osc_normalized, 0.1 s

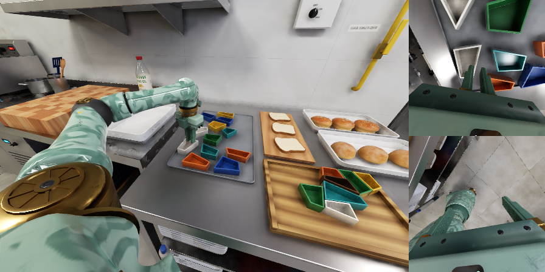R 348 -329 1088, 0 0 -100, -1 -100 0, 110. L 442 499 942, 1 -1 -100, 22 -98 1, 15. Base. Head 50 34. Camera 161 68 1302, 53 64 -56, 77 -64 0

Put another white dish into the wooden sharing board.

[0.000, 0.000, 0.000, 0.000, 0.000, 0.000, -1.00, -0.003, 0.003, -0.039, 0.000, 0.000, 0.000, 0.73, 0.000, 0.000, 0.000, 0.000, 0.000]
